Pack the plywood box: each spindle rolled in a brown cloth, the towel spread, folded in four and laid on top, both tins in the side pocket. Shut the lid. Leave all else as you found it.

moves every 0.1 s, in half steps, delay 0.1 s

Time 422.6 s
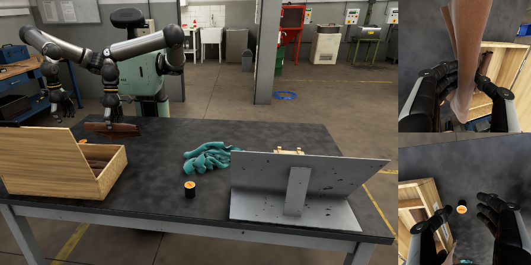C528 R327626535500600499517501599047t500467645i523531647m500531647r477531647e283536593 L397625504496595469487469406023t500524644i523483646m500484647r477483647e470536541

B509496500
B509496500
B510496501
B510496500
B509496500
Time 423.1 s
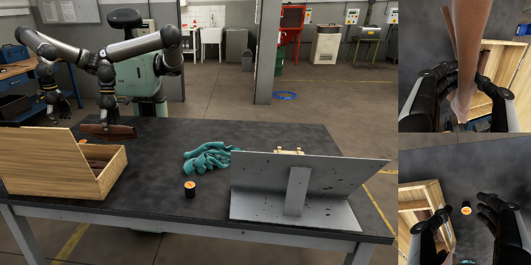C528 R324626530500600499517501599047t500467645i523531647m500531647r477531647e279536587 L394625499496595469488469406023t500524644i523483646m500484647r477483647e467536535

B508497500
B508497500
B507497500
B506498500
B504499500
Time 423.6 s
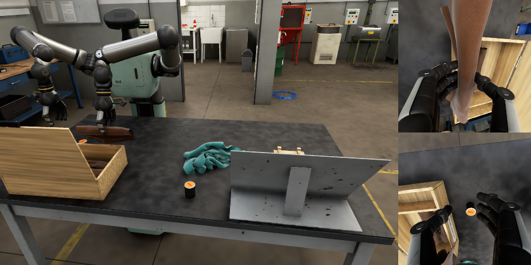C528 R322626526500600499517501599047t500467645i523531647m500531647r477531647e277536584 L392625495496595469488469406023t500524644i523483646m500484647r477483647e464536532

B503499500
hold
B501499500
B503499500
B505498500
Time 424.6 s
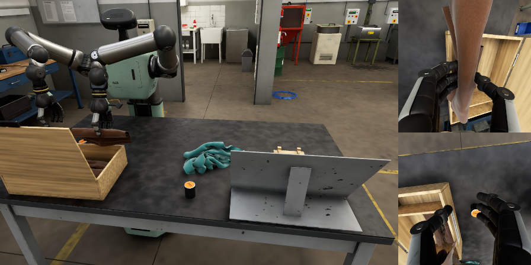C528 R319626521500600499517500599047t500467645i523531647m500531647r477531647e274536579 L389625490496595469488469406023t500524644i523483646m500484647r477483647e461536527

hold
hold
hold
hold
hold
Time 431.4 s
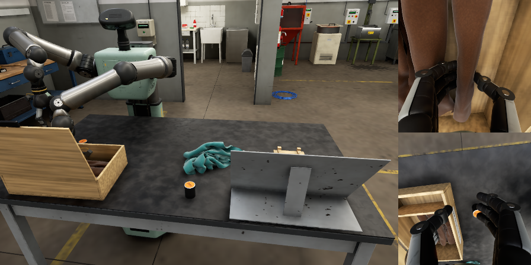C528 R318626520500600499517501599047t500467645i523531647m500531647r477531647e274536578 L364661458498599486487486402033t500527644i523476646m500476646r477476646e417569520

Lt500505501i500490501m500491501r500491501
Li500493500m500493500r500493500
Lt500500501i500494500m500495500r500495500
Lt500499500
Lt500499500m500498501
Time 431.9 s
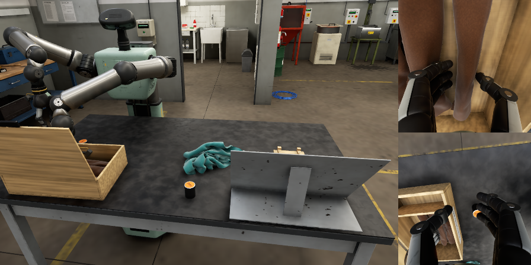C528 R318626520500600499517501599047t500467645i523531647m500531647r477531647e274536578 L364661458498599486487486402045t500531645i523469646m500468646r477468646e417569520

L504502507i500498501r500499501
Lm500499501
Li500499501m500499501r500500501
L503502506
Li500499500m500499500r500501500
Lm500499500
Li500499500m500499500
Li500499500m500500501r500501500
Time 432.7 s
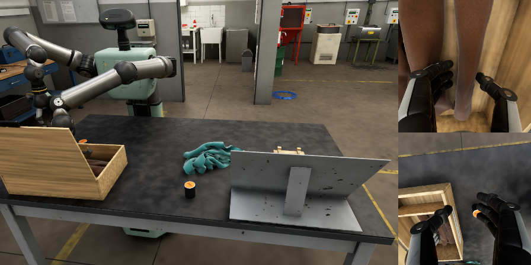C528 R318626521500600499517501599047t500467645i523531647m500531647r477531647e274536578 L364661458498599486487486402043t500531645i523470647m500470647r477470647e418569520

L504498504m500500501
L504488504i500499500m500501500r500501500
L503474503500498500500i500499500r500501500
L504456504
L504440507i500501500
L504426507
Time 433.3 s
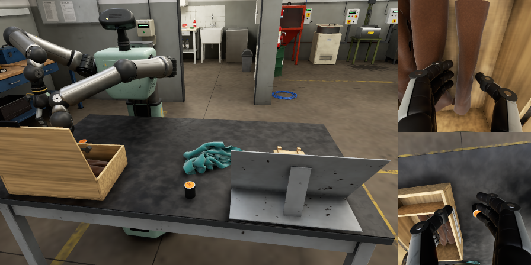C528 R318626521500600499517501599047t500467645i523531647m500531647r477531647e274536578 L365654459498599486488486402042t500531645i523470647m500471647r477471647e419564521

L507418510
L518418519
L532422528503500500500
L550434541506500500500
L562448551e575448501
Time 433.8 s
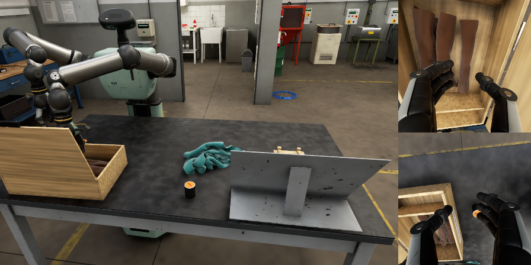C528 R318626521500600499517501599047t500467645i523531647m500531647r477531647e274536578 L369634463498599487488487402042t500531645i523471647m500471647r477471647e429549522

L569456556506500500500e580442510
L573464557507500499500e577452512
L577478556507500499500e582468508
L579492555507502499500
L582496555509502497500
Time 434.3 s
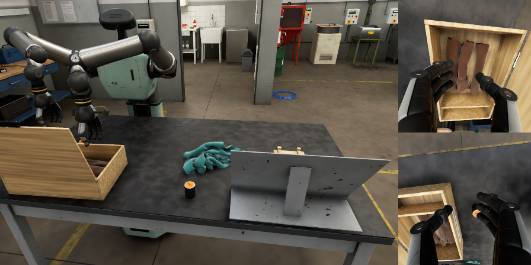C528 R318626521500600499517501599047t500467645i523531647m500531647r477531647e274536578 L388625478499600491487491401042t500531645i523471647m500471647r477471647e453537525

L582496555509502497500e576476522
L578496553508502500500e569476526
L571496549508502500500
L560496540507500499500
L547498533504500499500
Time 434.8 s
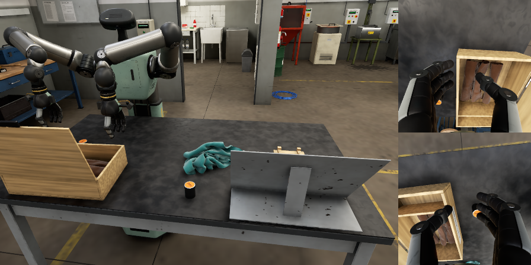C528 R318626521500600499517501599047t500467645i523531647m500531647r477531647e274536578 L406624490499600497485497401042t500531645i523471647m500471647r477471647e470533530

L533498524504500499500
L524498516
hold
L504498504
hold
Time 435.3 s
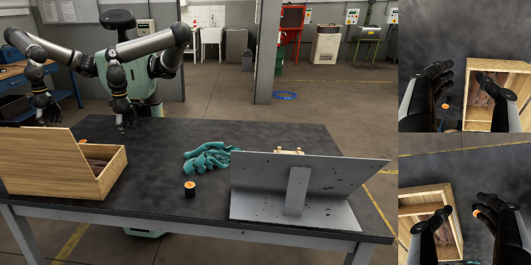C528 R318626521500600499517501599047t500467645i523531647m500531647r477531647e274536578 L415624495500600500485500401042t500531645i523471647m500471647r477471647e478534533

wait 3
L499500501
hold
hold
L501498501
B499502500
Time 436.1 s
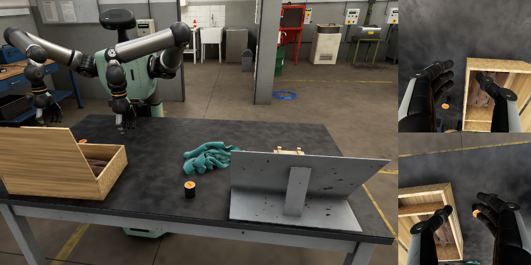C528 R318626520500600499517501599047t500467645i523531647m500531647r477531647e274536578 L415624495500600500485500401042t500531645i523471647m500471647r477471647e478534532

B497507500
B494515500
B491522500
B489529500
B486536501
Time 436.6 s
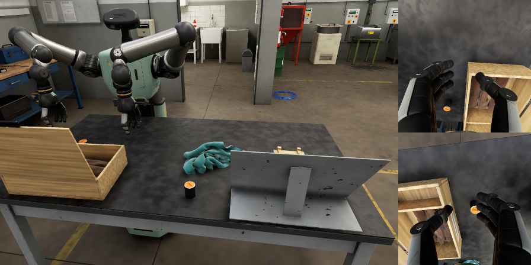C528 R328626523501600499517501599047t500467645i523531647m500531647r477531647e283536580 L424624497500600500485500401042t500531645i523471647m500471647r477471647e488534535

B483543500
B481548500
B479552500
B477557501
B476561501
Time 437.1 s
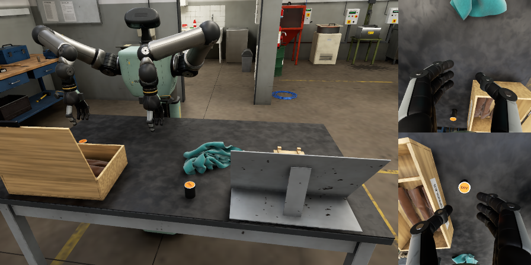C528 R356626529501600499517501599047t500467645i523531647m500531647r477531647e311536586 L452624503500600500485500401042t500531645i523471647m500471647r477471647e516534541

B475563500
B474565500
B474566501
B474566501
B474566500
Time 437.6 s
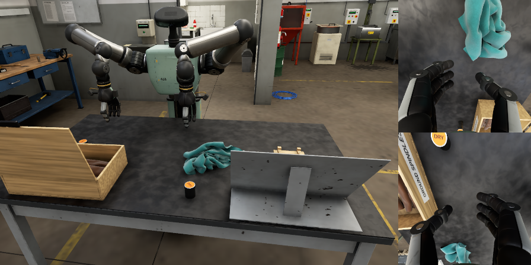C528 R393626537500600499516501599047t500467645i523531647m500531647r477531647e348536594 L490624512500600500486500401042t500531645i523471647m500471647r477471647e553534549

B474565500
B475562501
B476559501
B478556500
B480552500
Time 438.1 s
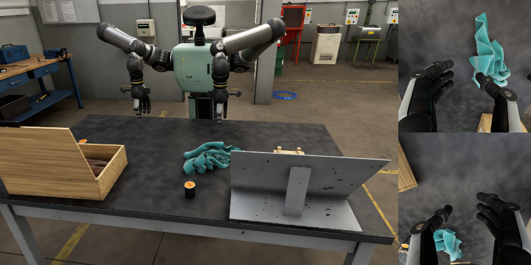C528 R429626544500600499516501599047t500467645i523531647m500531647r477531647e383536602 L525624520500600500486500401042t500531645i523471647m500471647r477471647e588534557

B482546500
B484541500
B486535500
B489527501
B491521501
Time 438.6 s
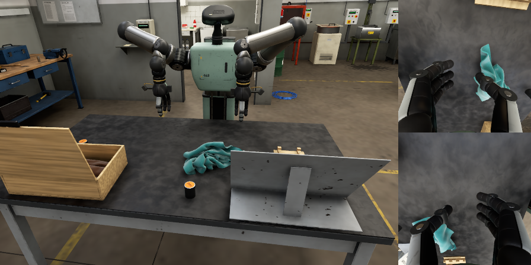C528 R451626549500600499516501599047t500467645i523531647m500531647r477531647e406536606 L547624524500600500486500401042t500531645i523471647m500471647r477471647e610534562

B495513500
B498506500
hold
hold
hold
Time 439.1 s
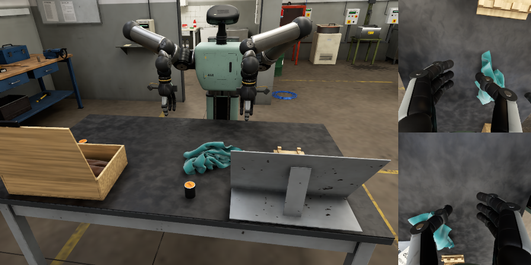C528 R454626549500600499516501599047t500467645i523531647m500531647r477531647e409536607 L550624525500600500486500401042t500531645i523471647m500471647r477471647e613534563

hold
hold
hold
hold
hold
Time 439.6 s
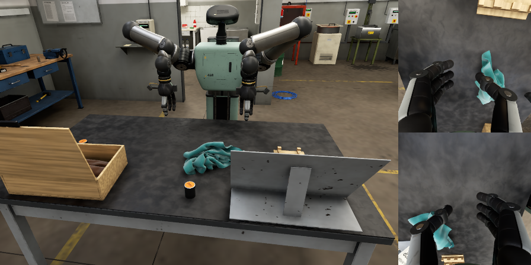C528 R454626550500600499516501599047t500467645i523531647m500531647r477531647e409536607 L551624525500600500486500401042t500531645i523471647m500471647r477471647e614534563

hold
R506502497497500500500t500499500i500501500m500501500r500501500 L503500500t500498500i500501500m500501500r500501500
R514504492496500501500t500496500i500504500m500504500r500504500 L504502499t500496500i500504500m500504500r500504500
R523510484494502503500t500492500i500508500m500508500r500508500 L504506496t500492498i500504499m500504499r500504499
R528514477493502501500t500489500i500511500m500511500r500511500 L507508493t500498500i500501500m500501500r500501500
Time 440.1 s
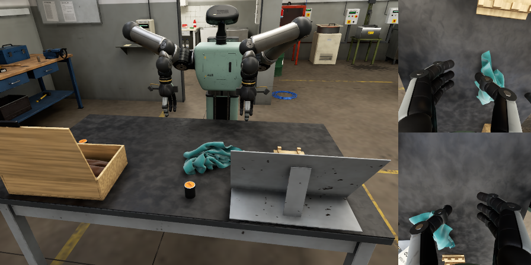C528 R457628547499600497516503599053t500464645i523534647m500534647r477534647e411536605 L551625524500600500486500401036t500528645i523473646m500474647r477473647e614534562

R533518471490502501500t500488500i500512500m500512500r500512500 L509510489500502500500t500497500i500501500m500502500r500501500
R539520469489502502500t500487500i500512500m500512500r500512500 L509512489t500490497i500506499m500506499r500506499
R542522466487502501500t500487500i500512500m500512500r500512500 L509514489t500501500i500501500m500501500r500501500
R544522465486502502500t500487500i500512500m500512500r500512500 L509514489
R544522465486502502500t500487500i500512500m500512500r500512500 L509514489
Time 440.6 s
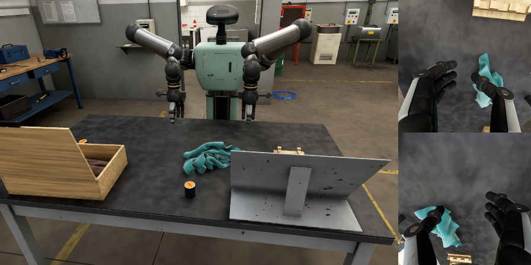C528 R467634538497599487518514597087t500447645i523552647m500552647r477552647e417538595 L553628521500600500485500401030t500524644i523476646m500476646r477476646e614536561

R545522463486502502500t500487499i500512499m500512499r500512499e539504460 L509514489499502501500t500503501
R545520463487502501500t500488500i500512499m500512499r500512499e544504462 L507514488
R546518465487502501500t500487500i500512500m500511500r500512500 L507514488
R548514466486502502500t500487500i500511500m500507501 L505514487
R549512468486502502500t500491500i500507500m500507500r500507500 L503514489499502499500
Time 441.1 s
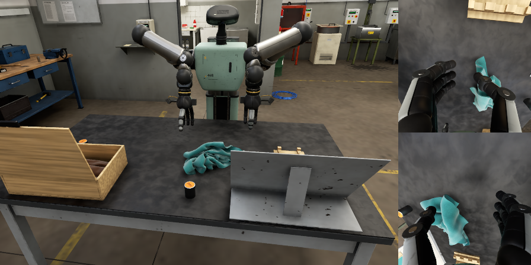C528 R479639527495597475520526595123t500429645i523571647m500570647r477570647e428539586 L555633517499600500484500401034t500527645i523475646m500475646r477475646e614539559

R552510468489502502500 L502514490
R551508469489502502500 L500514489
R551506469486502502500 L500514489499500501500
R552506468486502502500 L499516490
R552508468489502502500e559508472 L496514490497500500500
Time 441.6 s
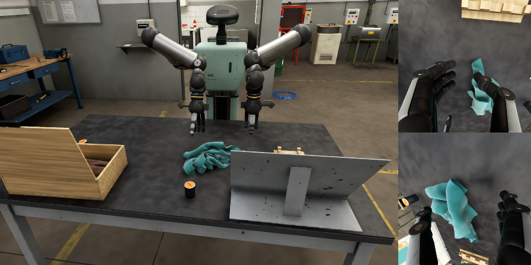C528 R493642517491593464520537591126t500424645i523574647m500574646r477574647e442541577 L555637513500600499483499401034t500527645i523475646m500475646r477475646e612541557

R549508468489502502500e559508475 L495516489
R546508468487500501500e553512478 L496516490
R542512469487500501500 L496514490499500501500
R535514470490502501500 L496512490
R528516471493502501500 L496512493497500500500
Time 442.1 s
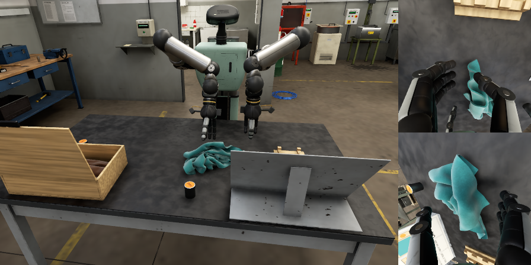C528 R505645507489589455521546586126t500424645i523574647m500574646r477574647e456544571 L554641509499600498483498401034t500527645i523475646m500475646r477475646e610544555

R519518474496500501500 L495510494
R513518476496500501500 L496508496
R510518482494500500500 L496506496
R508514485 L497506497
R505510490 L497504500
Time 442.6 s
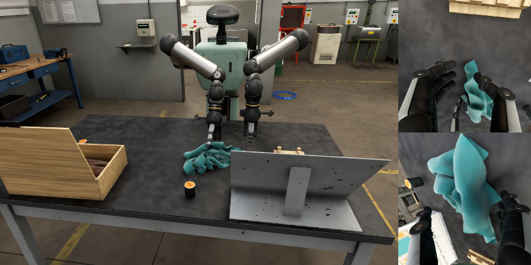C528 R509650501488587452521549584126t500424645i523574647m500574646r477574647e462549568 L553644507499600497483497401034t500527645i523475646m500475646r477475646e609545554

R502506493 L499502501
hold
R500498500
hold
hold
R498498504499500501500 L499498501
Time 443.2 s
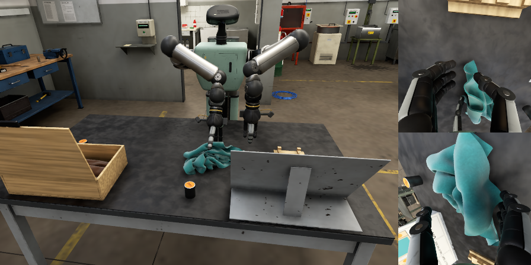C528 R509651499488587452521550584126t500424645i523574647m500574646r477574647e463550567 L553645507500600497483497401034t500527645i523475646m500475646r477475646e609546554

hold
R499500501
R499504499
R499506496
R499508496
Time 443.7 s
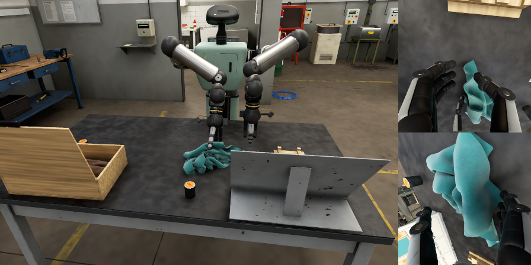C528 R509652499488587451520550584126t500424645i523574647m500574646r477574647e464551567 L553645507500600497483497401034t500527645i523475646m500475646r477475646e609546554

R500510497
R499510499
R499508499
R499508499
R499508499
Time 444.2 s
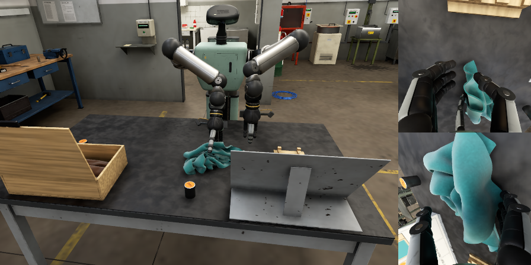C528 R510655497488587451520550584126t500424645i523574647m500574646r477574647e465553566 L553645507500600497483497401034t500527645i523475646m500475646r477475646e609546554

R499506501
hold
hold
hold
R499500501m500501500
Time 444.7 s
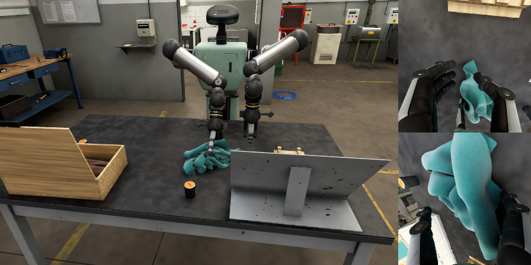C528 R510656497488587452520550584126t500424645i523574647m500573647r477574647e465554566 L553645507499600497483497401034t500527645i523475646m500475646r477475646e609546554

hold
hold
hold
hold
Ri500501500
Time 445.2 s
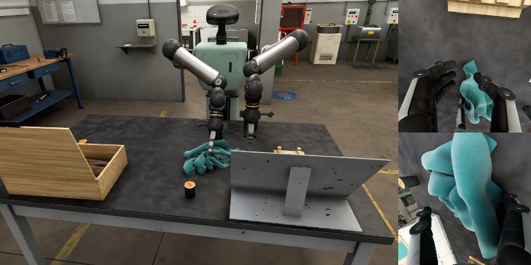C528 R510656497488587452520550584126t500424645i523574647m500574647r477574647e465554566 L553645507499600497483497401034t500527645i523475646m500475646r477475646e609546554

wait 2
Rm500501500
R498500504499498499500
R497500508499496499500
R497500514500492500500i500501499
R495500518500488500500m500502499
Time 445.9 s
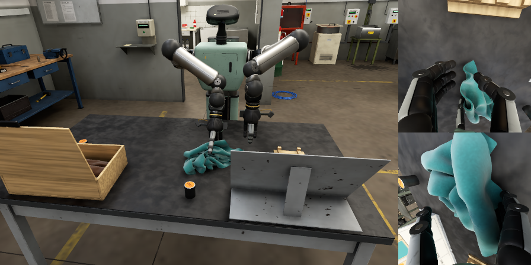C528 R509656498489587452519550585126t500424645i523574647m500573647r477574647e463553566 L553645507499600497483497401034t500527645i523475646m500475646r477475646e609546554

R495500521497486500500
R494500522497486500500
R494500522500486500500
R494500522500486500500
R494500522499486501500m500502499
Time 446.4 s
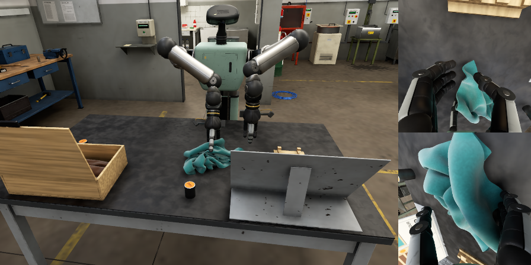C528 R509656503495587451508549587126t500424645i523574646m500574647r477574647e457551568 L553645507499600497483497401034t500527645i523475646m500475646r477475646e609546554

R494500522497486500500
R494500525499486499500
R494500525500486500500
R495500524500486500500m500503499
R494500522497486500500
